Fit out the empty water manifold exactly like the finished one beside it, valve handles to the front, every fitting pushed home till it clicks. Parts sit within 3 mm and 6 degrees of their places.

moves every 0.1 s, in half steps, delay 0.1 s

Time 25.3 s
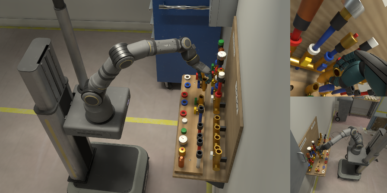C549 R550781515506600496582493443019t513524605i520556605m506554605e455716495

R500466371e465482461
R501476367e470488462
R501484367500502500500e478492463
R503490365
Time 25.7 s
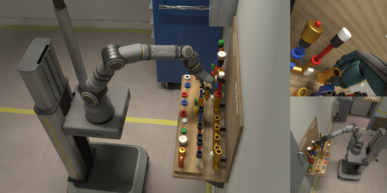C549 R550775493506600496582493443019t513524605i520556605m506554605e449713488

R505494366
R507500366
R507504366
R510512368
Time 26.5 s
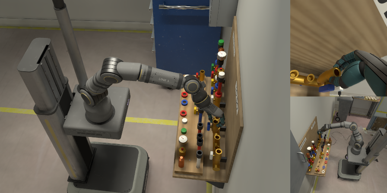C549 R553779447505600496581493442019t513524605i520556605m506554605e453720473

R513550461t502513496e518528472
R506532487
hold
hold
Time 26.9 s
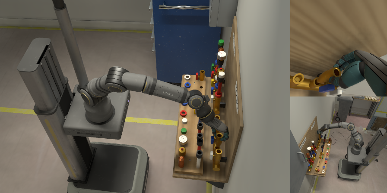C549 R556787440505600496581493442019t513524605i520556605m506554605e455723469

hold
R500498500
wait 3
R500500502
hold
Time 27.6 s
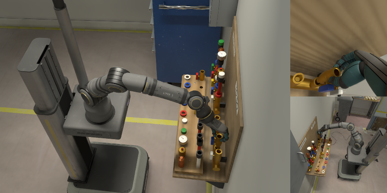C549 R556787440506600496581493442019t513524605i520556605m506554605e455723469

hold
hold
R500500498498502502500
R500502498495506505500
R500510498
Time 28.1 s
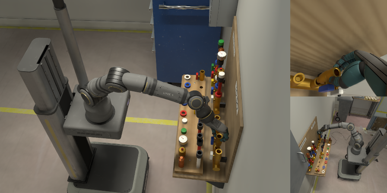C549 R556787440505600495581493441019t513524605i520556605m506554605e456723470

R500516500
R498522498
R500526500
R500526500
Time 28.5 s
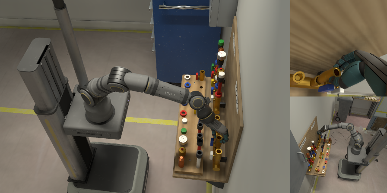C549 R555790440503600494580494440019t513524605i520556605m506554605e457724470

R500524500
hold
R500506500
hold
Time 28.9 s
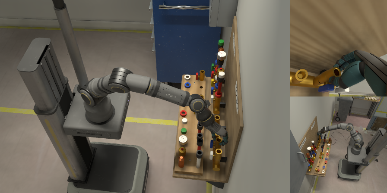C549 R556794440503600494580494440019t513524604i520556605m506554605e458725470

hold
Rt501507498i499497499m500497498
Rt500501500i500500501m500499500
R500498498t500499500i500501500m500501500
R500494498t500498500i500502500m500502500
R500486500t500498500m500502500
R498478500502498498500t500498500i500503500m500503500
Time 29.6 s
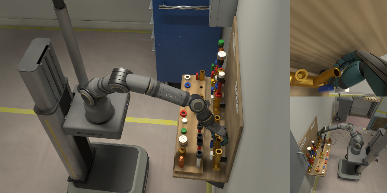C549 R556793440503600494580494440023t513521605i520558605m506556605e458725470

R494470503502496496500t500492500i500508500m500509500
R487470508502496496500i500507500
R478480517502496498500
R471490521502496498500
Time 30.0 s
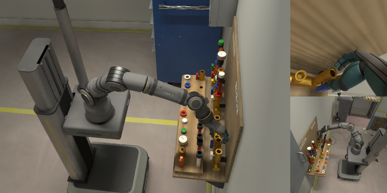C549 R554789441505600495581493442038t513514605i520565605m506565605e454722471

R476504517
R485512510
R493522505
R498526504
